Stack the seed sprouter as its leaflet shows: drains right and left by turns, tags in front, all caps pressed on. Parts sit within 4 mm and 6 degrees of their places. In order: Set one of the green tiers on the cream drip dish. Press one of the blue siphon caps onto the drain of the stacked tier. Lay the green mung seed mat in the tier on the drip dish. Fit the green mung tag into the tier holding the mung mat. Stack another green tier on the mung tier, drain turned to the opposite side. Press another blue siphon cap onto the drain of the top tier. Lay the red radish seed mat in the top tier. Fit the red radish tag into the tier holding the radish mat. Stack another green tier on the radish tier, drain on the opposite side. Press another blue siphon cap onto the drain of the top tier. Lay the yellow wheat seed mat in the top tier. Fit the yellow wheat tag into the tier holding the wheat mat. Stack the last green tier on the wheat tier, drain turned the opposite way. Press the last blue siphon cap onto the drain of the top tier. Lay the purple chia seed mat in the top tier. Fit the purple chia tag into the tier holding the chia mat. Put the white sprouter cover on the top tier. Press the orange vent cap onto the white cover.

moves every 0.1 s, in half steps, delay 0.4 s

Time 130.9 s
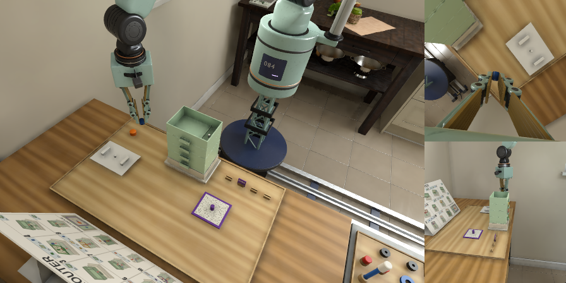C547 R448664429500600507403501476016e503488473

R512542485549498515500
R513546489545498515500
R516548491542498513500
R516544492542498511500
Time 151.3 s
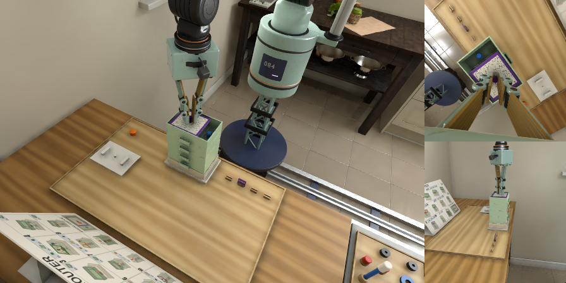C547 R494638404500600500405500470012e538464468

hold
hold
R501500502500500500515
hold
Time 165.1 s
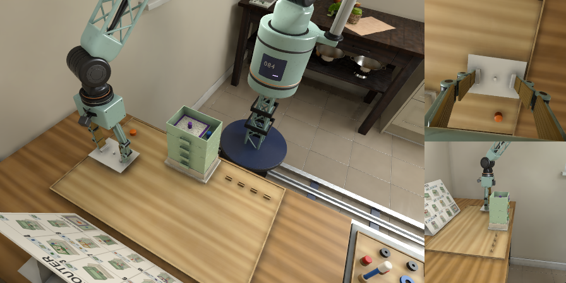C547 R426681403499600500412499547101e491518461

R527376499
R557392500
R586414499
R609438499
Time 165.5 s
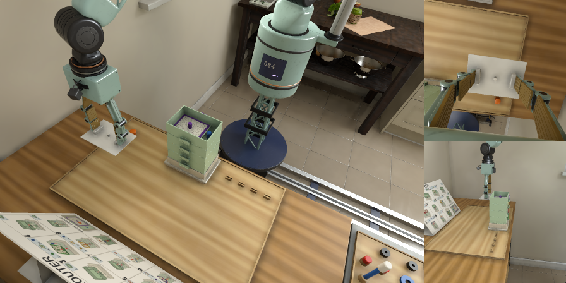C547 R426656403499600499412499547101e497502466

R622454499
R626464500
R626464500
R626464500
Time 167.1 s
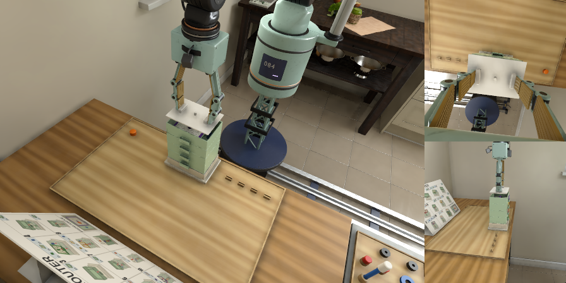C547 R498629403500600501412499547101e544459471

hold
R500508500
R500518500
R498522501
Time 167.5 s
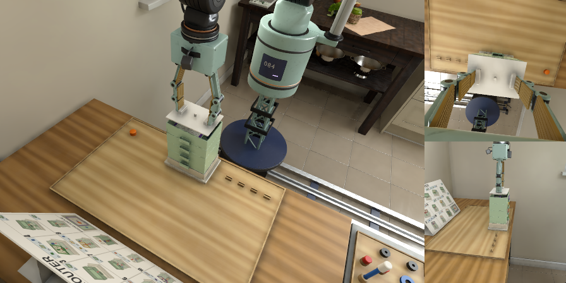C547 R498630402500600500412500547101e543460471

R500518500
R500516500
R500514500
hold
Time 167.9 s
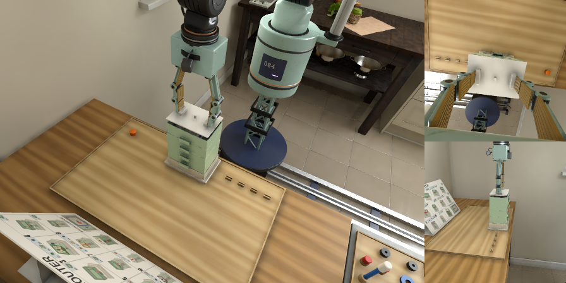C547 R498631402500600500412500547101e543460470

hold
hold
R500502500500500500513
hold
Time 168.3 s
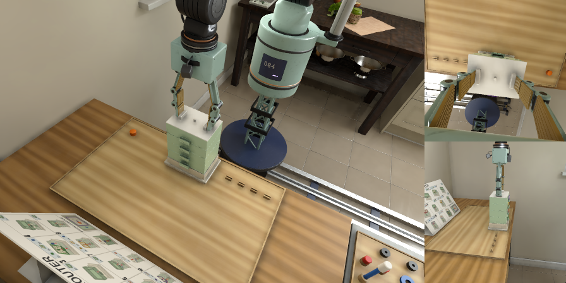C547 R498635402500600500412500547101e541462468

hold
hold
hold
hold
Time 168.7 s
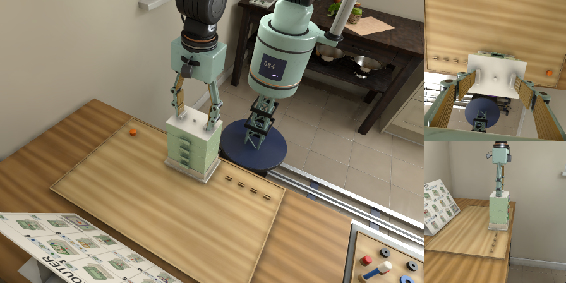C547 R498635403500600500412500547101e541463468

hold
R500482500
R498460501
R493438504
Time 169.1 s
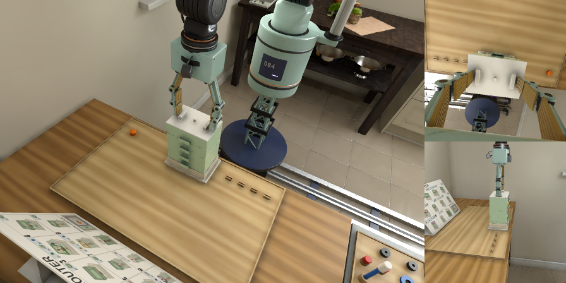C547 R498635403500600500412500547114e541463468

R482434510
R462450519
R442476530502500499460
R422516539502500499460
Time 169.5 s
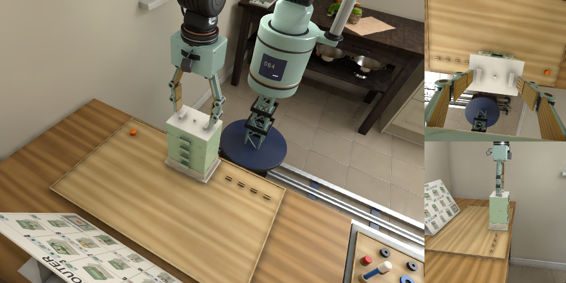C547 R498630403499600500412500547114e542460470

R412542546500500500460
R405556551500500500460
R404558553500500500460
R404560553501500502460
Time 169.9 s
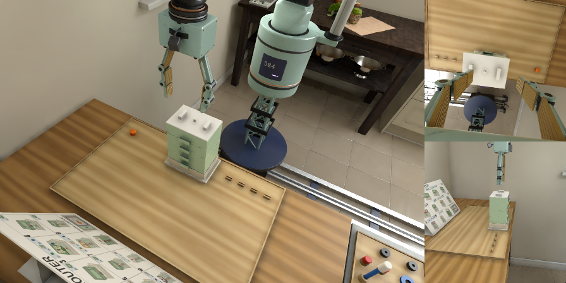C547 R488621407500600500412500547114e541456477

R403560551499500504467
R405560551
R405562551
R408568548
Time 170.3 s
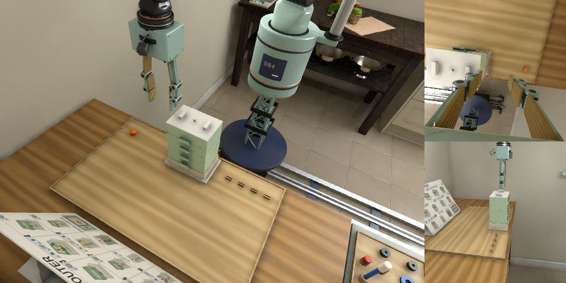C547 R469633418502600500412501547064e526463478

R418578544
R434594535
R454608526
R475612513
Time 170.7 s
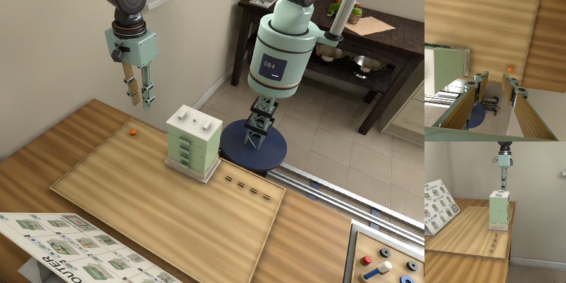C547 R448645429501600500412501547038e511473481

R490604508
R498580501
R501556497
R502526499
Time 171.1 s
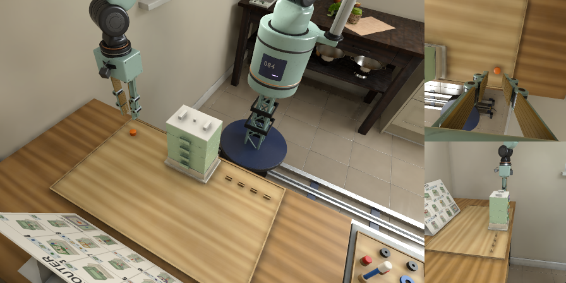C547 R436666436502600500412502547038e496488481

hold
hold
R502502499
hold
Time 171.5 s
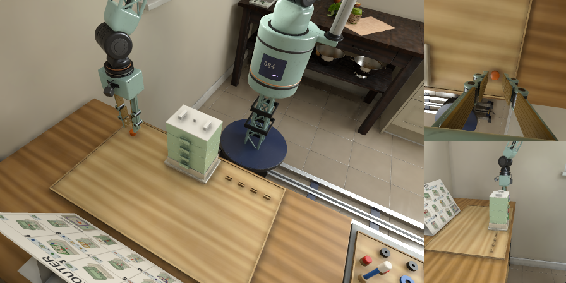C547 R435680436501600500412500547038e490500477

hold
hold
hold
hold
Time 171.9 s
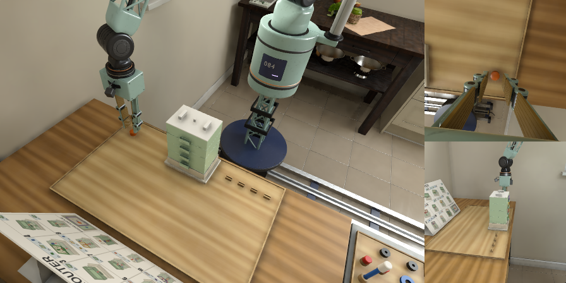C547 R435681436500600500412500547038e490500477

R500514500
R499528498
R499534498
R500528500
R500516500500500500500
hold
R500500500
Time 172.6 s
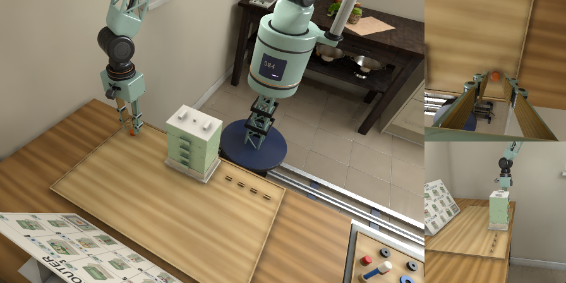C547 R435684436500600500412500547038e489502476

R501498502500500500462
R500500500
hold
hold
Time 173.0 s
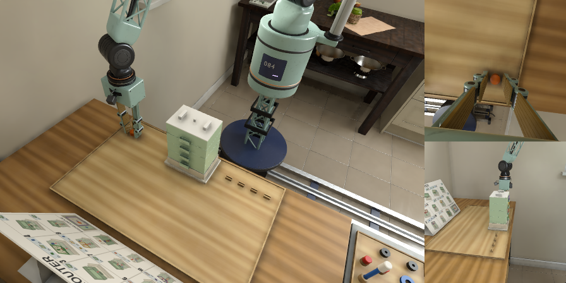C547 R435689436500600500412500547038e487506475

hold
hold
hold
hold
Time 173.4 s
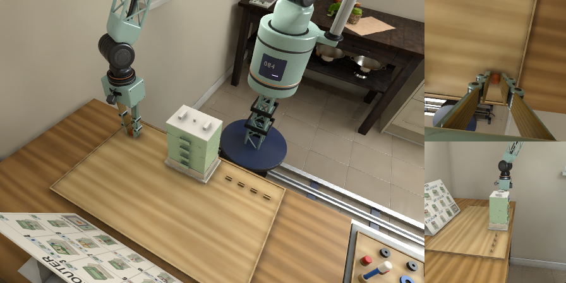C547 R435688436500600500412500547025e487505475

R500482500
R500458500
R501426502
R500406500
R506388498
R513382494
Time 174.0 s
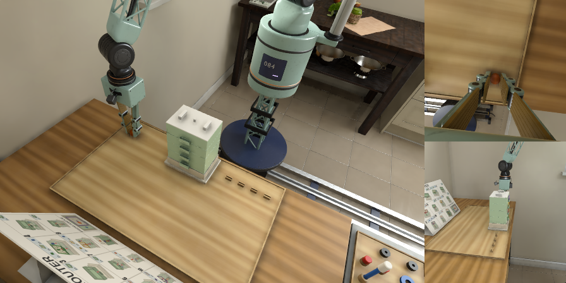C547 R435688436500600500412500547025e488504475

R532386483
R551396470
R575416458
R589432451
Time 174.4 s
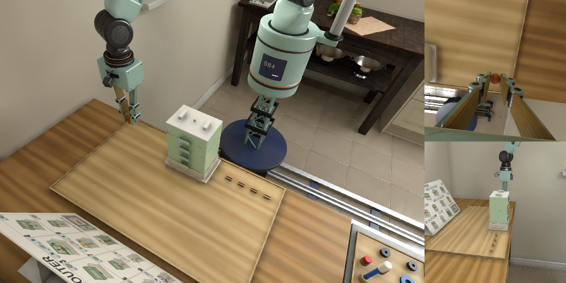C547 R436668436499600499412499547025e494491480

R598444446
R600446446
R601448447
R601448447
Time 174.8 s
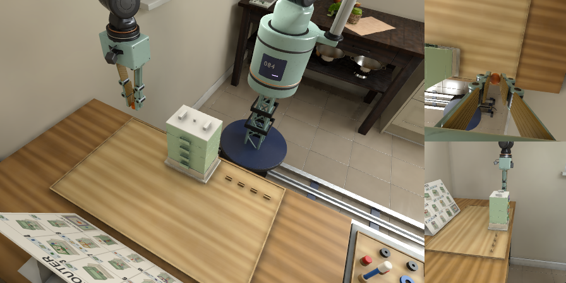C547 R446646430499600500412499547025e508475482

R600448446
R600450446
R595454449
R586464454
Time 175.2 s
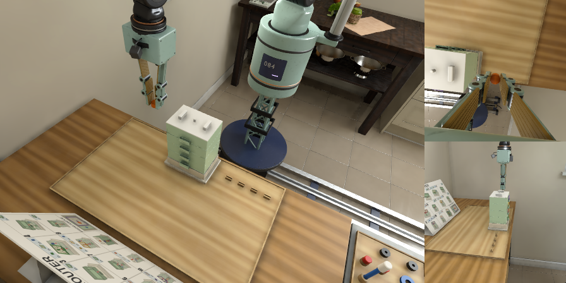C547 R466635419498600500412498547025e524465479

R568492463
R548522473
R525542485
R511544494
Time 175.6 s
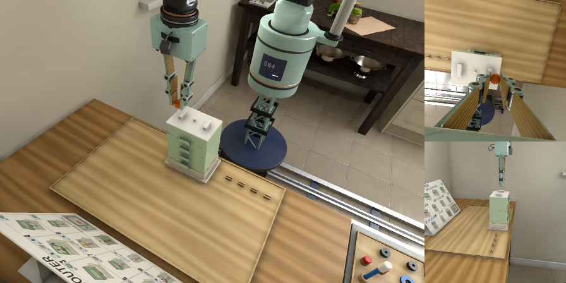C547 R485625410498600500412498547025e539457476

R501528497
R500510500498500501500
hold
hold
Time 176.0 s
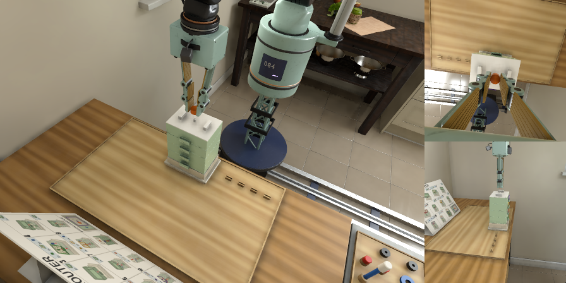C547 R498626403499600501412499547025e544458472

R499506498
R500512500
R500516500
R500514500
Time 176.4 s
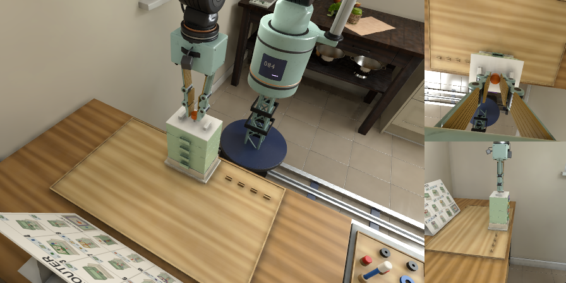C547 R498630403500600500412500547025e543460471

R500512500
R500512500
R500514500
R500516500
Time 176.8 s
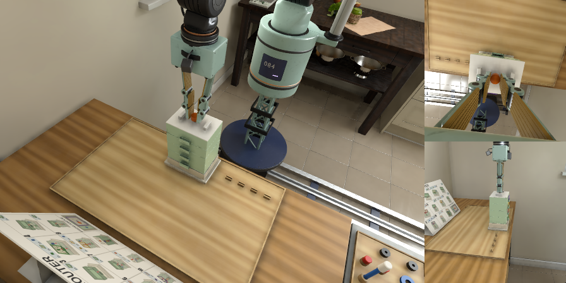C547 R498632402500600500412500547025e542461470

R500522500
R500526500
R499526498
R500522500
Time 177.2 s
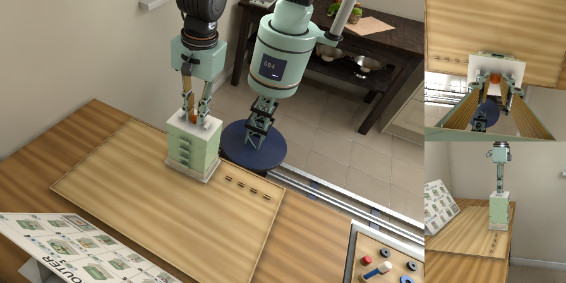C547 R498634402500600500412500547025e542462468

R500512500
R500500500
R500496500
R500492500
